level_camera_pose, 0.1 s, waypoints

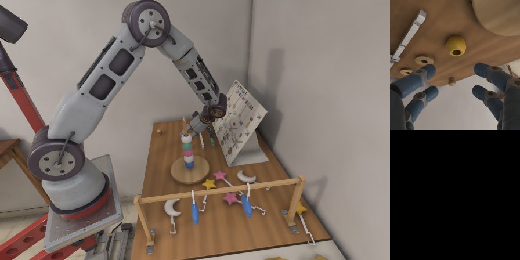R -65 524 801, -51 76 41, -64 -1 -77, 53, tips 18 -34 146, 18 34 147, -18 34 147, -18 -34 147. Base. Camera 1382, -4 53 85, 100 8 0
R484631450449576541436499423053t500500500i500500500m500500500r500500500 B500500500

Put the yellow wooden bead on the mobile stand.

R476641455451577541436500423052r500499500
